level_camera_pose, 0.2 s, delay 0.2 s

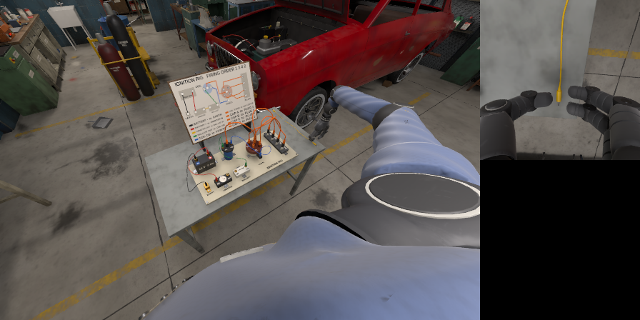R 559 853 862, 0 100 0, 84 0 54, 23, tips 0 -23 159, 15 22 160, -15 22 160. Base. Camera 1722, 0 79 61, 100 0 0
R640713466500600500584500554023t500500500i500500500m500500500 B500500500

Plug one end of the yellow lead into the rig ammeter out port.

R641725463500600500583500555023
